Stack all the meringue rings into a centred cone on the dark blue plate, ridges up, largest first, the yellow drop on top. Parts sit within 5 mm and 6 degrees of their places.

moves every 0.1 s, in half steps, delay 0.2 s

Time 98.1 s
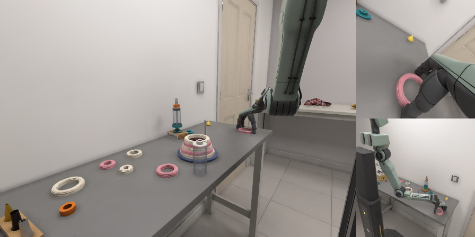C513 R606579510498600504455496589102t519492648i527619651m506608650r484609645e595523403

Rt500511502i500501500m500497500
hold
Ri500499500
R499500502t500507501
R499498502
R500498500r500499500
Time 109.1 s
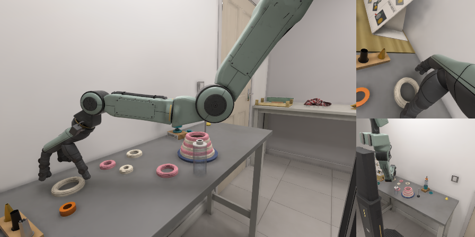C513 R409572368498600500400498503115t519487648i531625649m508626650r485548585e526517367

R500518500i500495500m501495499
R500526500i500496501
R500524500t500503500i500503499m500499500
R500518500t500506501i500503499m500498501r500500498
R502512501t500499500i500504498m500498500r500501500
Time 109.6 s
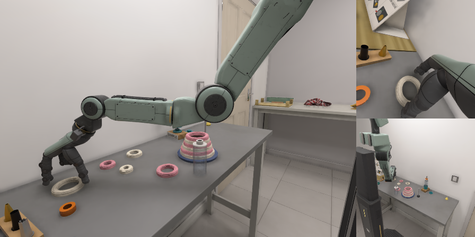C513 R409576368499600500400499503106t519493649i530616652m508621649r486548580e526517367

R502508501r500500501
Ri501503499r500500501
Ri501505498
Ri500503498
Ri500506498
Rt500504500m500496500
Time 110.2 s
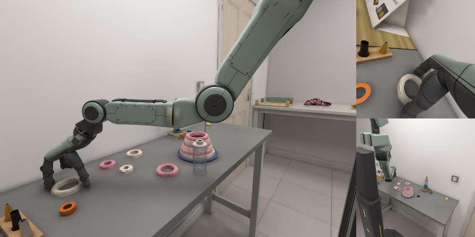C513 R409579368498600500400498503104t519493649i530614652m508619649r486548580e526517367

Rt500505500i501505497m500494500
Rt500505500i501504498m500494500
Rt500505500m500494500
Rt500505500i500498499m500495500
Rt500505500i500496500m500495501
Rt500504500i500496500m500495501
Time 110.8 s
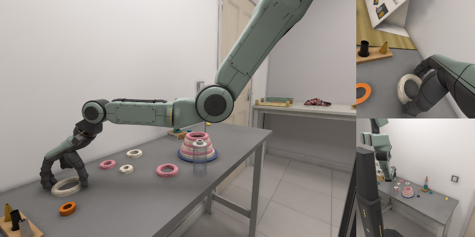C513 R409578368498600500400498503095t519500649i531618650m508611649r486548580e526517367

Rt500504500i500495500m500495500
Rt500499500m500500499
Rt500499500i500496500
Ri500495500m500501500
Ri500495500
Ri500495500
Ri500495500
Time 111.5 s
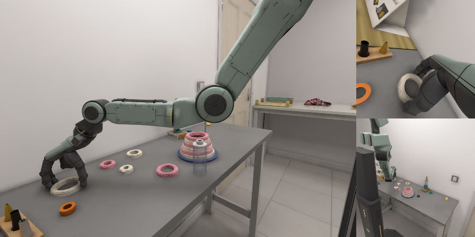C513 R409578368498600500400498503086t520503649i531609650m508608649r486548580e526517367

Rt500502500i500499500m500499500
Rt500507501i500499500m500497500r500500498
R500498500t500509501r500500496
R500496500i500497500m500497500
R500494500t500505500r500500496
R500492500i499496500m500497500r500500497
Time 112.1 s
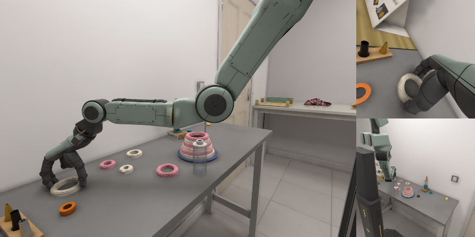C513 R409578368498600500400498503082t520505649i531606650m508607650r486548577e526517367

R500488500t500504500i499496500m500497500r500500497
R502484501t500504500i500496500m500496500r500501497
R507478504t500505500i500497500
R515470507t500506499i500496500m500496499r500501497
R528466516t500498499i500499500m500499500r500499508
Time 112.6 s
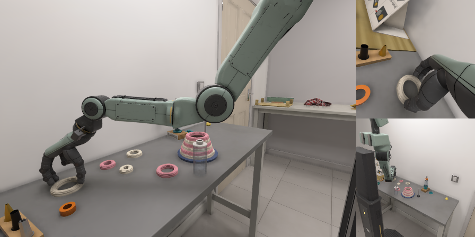C513 R409575368498600500400498503072t520511649i531601650m508602650r486549572e526517367

R526478516t500499500i500496500m500496500
R512494507t500502500i500495500m500495500
Rt500505500m500495500
Rt500505500i500495500m500495500
Rt500505500i500495500m500495500
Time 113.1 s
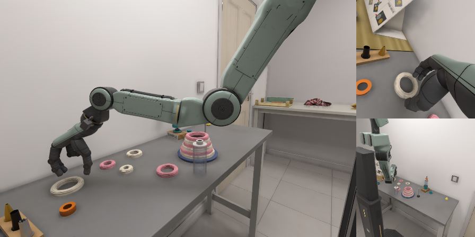C513 R414569370498600500400498503063t520514649i530595650m508596650r487548579e530520368

Rt500504500i500495500m500495500
Rt500504500i500495500m500495500
Rt500504500i500495500m500495500
Rt500498500i500507500m500506500
Rt500493500i500512500m500511500
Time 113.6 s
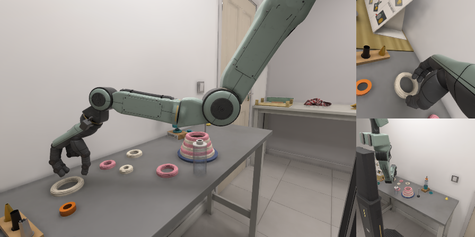C513 R414569370498600500400498503050t520520649i530588650m508589650r487548580e530519368

Rt500489500i500514500m500513500
Rt500488500i500512500m500511500
Rt500489500i500511500m500511500
Rt500489500i500511500m500511500
Rt500489500i500511500m500511500
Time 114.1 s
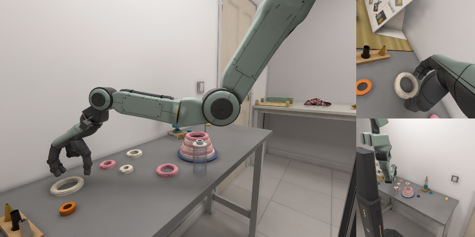C513 R414569370498600500400498503075t520509649i530603650m508603650r487548580e530519368

Rt500489500i500510500m500511500
Rm500507500
hold
hold
hold
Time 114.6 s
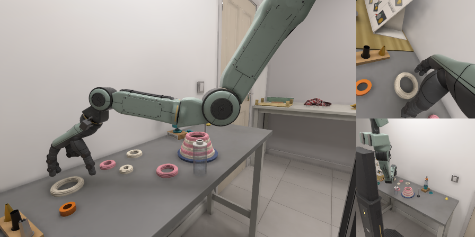C513 R414569370498600500400498503107t520493649i531619650m508619650r487548580e530519368

R498490499500502500500
R494482498500504500500
R484486494500508500500
R475496489500512500500
R476504491500512500500
R484514492500508500500
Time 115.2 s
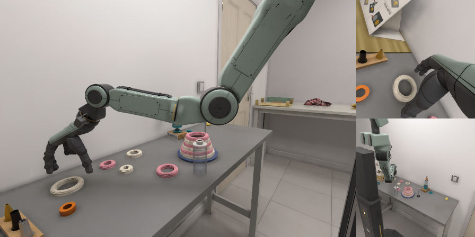C513 R411567370498600500400498507107t520493649i531619650m508619650r487548580e529519367

R491522495
R498522499
R502514501
R502506501
R500502500500502500500
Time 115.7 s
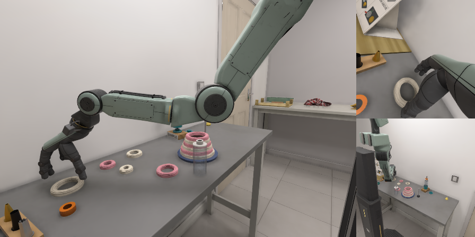C513 R408571368499600500401499512107t520493649i531619650m508619650r487548580e525517366

R500500500
hold
R500500500
R500512500
R500522500
R500524500
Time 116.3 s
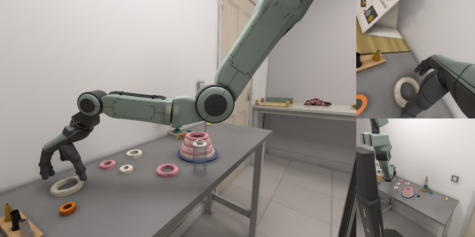C513 R408572368499600500401499513107t520493649i531619650m508619650r487548580e525517366

R500522500
R498516499
R500510500
hold
hold
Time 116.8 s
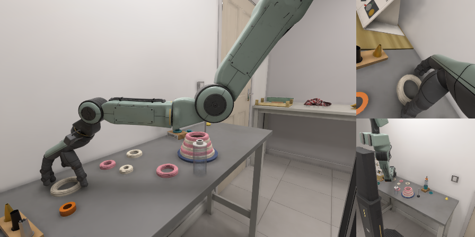C513 R408577368499600500401499513107t520493649i531619650m508619650r487548580e525516366

R500500500
hold
Rt500501500i500499500m500498500
Rt500505500i500496500m500495500
Ri500496500m500495500
Rt500504500i500496500m500495500
Rt500504500i500496500m500495500
Rt500504500i500496500m500495500
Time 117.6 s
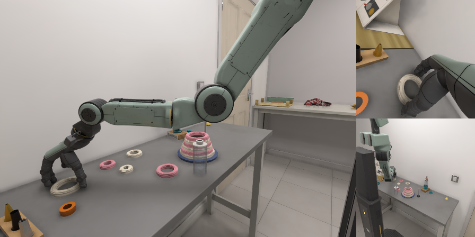C513 R408578368498600500401498513098t520497649i530615650m508615650r487548580e525516366

Rt500504500i500496500m500495500
Rt500504500i500496500m500495500
Rt499504500i500496500m500495500
Rt499504500i500496500m500495500
Rt500499500i500496500m500501500
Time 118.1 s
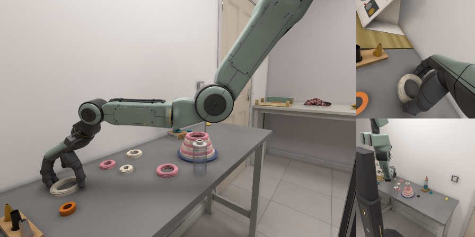C513 R408578368498600500401498513085t520504649i530608650m508607650r487548580e525516366

Ri500496500m500501500
Ri500496500
Rt500504500i501500500m500498500
Rt500509500i500499500m500496500r500500497
Rt500508500r500500496
Ri499497500m500496500
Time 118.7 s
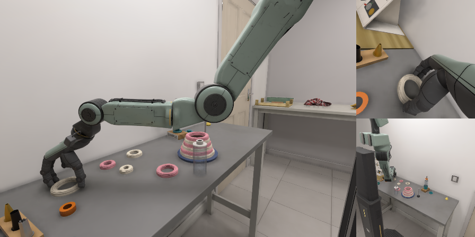C513 R408578368499600500401499513083t519504649i531605650m508606650r487548579e525516366

R500498500t500506500i500496500m500495499r500500497
R500494500r500500497
R500492500t500507500i500496500r500500497
R500490500t500507500i500496500m500496500r500501497
R502486501i500496500m500496500
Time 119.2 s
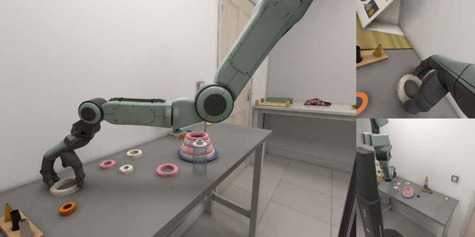C513 R408577368498600500401499513077t520507649i531603650m508603649r487548574e525516366

R503482503t500506500i500496500m500496500r500501498
R510474506t500506500i500495500m500495500r500501498
R523466514502498501500t499500500i500499500m500499501r500499509
R530470517t500502500i500497500m500497501
R519486511t500504500i500495500m500495500
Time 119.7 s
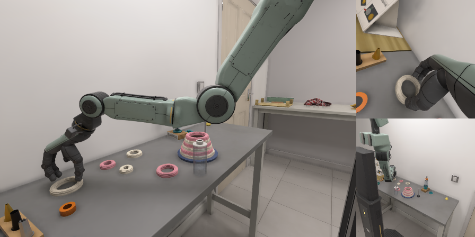C513 R409573369498600500401498513063t520515649i531597650m508598649r486550570e526517366

hold
Rt500504500i500495500m500495500
R498502499t500504500i500495500m500495500
Rt500504500i500495500m500495500
Rt500504500i500495500m500495500
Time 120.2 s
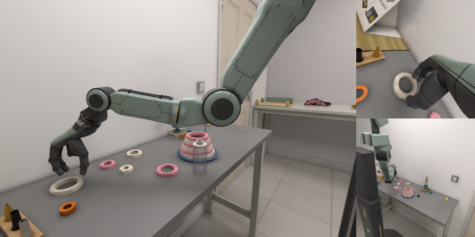C513 R413569371498600501401498512051t520520649i531590650m508591650r487548580e530519367

Rt500504500i500495500m500495500
Rt500504500i500495500m500495500
Rt500504500i500495500m500495500
Rt500504500i500495500m500495500
Rt500499500i500505500m500505500
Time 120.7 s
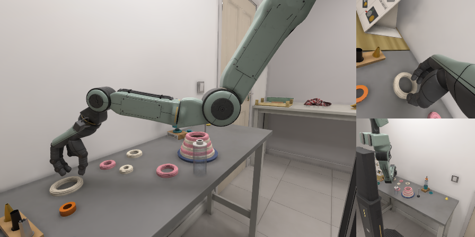C513 R413569371498600501401498512037t520526649i531582650m508583650r487548580e530519366

Rt500494500i500510500m500510500
Rt499491500i500513500m500513500
Rt500489500i500512500m500511500
Rt500489500i500511500m500511500
Rt500489500i500511500m500511500
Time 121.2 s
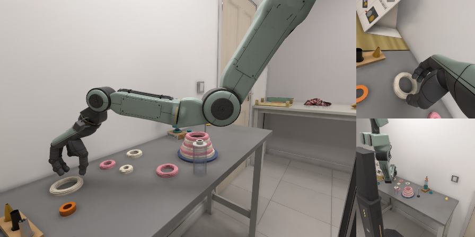C513 R413569371498600501401498512051t519521649i531591650m508592650r487548580e530519366

Rt500489500i500511500m500511500
Rt500489500i500511500m500511500
Rt500489500i500511500m500511500
Rt500489500i500510500m500511500
Rt500491500i500508500m500508500
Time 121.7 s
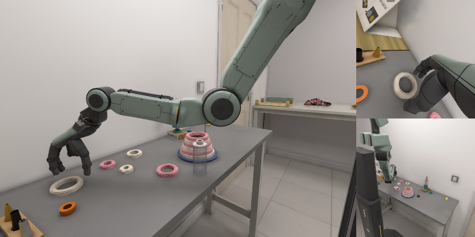C513 R413569371498600501401498512087t519504649i531609650m508609650r487548580e530519366

hold
hold
hold
R497490500500502500500
R494484498500504500500
R484488492500508500500
